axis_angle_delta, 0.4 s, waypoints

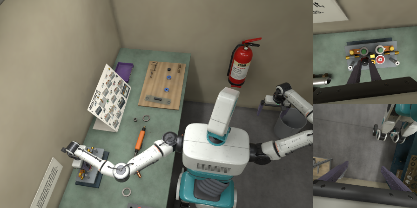R 382 -336 219, 0 0 -100, 0 100 0, 128. L -90 749 122, 0 0 -100, 100 6 0, 26. Base. Camera -570 110 1600, 55 16 -82, 18 -98 -7

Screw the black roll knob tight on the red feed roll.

left rotation: 0.19 -0.05 -0.98 0.2; gripper: 4.1
base: 0.0 0.0 0.0
